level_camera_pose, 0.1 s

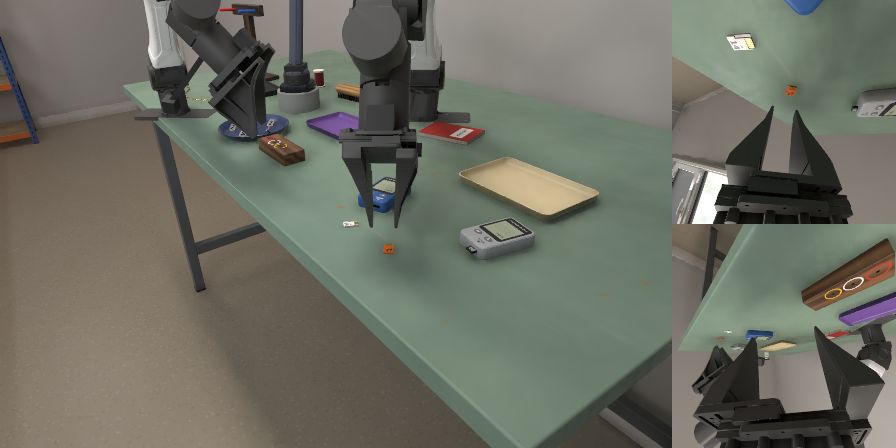R -145 237 742, 63 77 -5, 4 4 100, 75. L 43 283 496, -8 84 -54, 99 -1 -17, 27. Camera 326, -3 50 86, 100 5 0
R464559435563577495504504600075 L511571374492584446599499483027

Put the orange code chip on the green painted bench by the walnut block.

R464559435563577494504504600075 L511571373492583445599498483027
